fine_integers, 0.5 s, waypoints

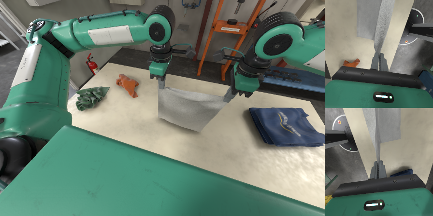R 450 -132 1181, 2 0 -100, 100 0 2, 3. L 449 124 1177, 2 -1 -100, -100 0 -2, 4. Base. Head 17 54. Camera 125 22 1491, 55 17 -82, 30 -95 0
44974,-13183,118127,22119,22057,250,282,44893,12403,117667,-22203,22140,-346,431,0,0,0,3018,9510

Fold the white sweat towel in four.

40051,-13147,113012,22758,22683,-1169,343,39901,12429,112611,-22837,22768,1148,469,2,-7,-1,3013,9509
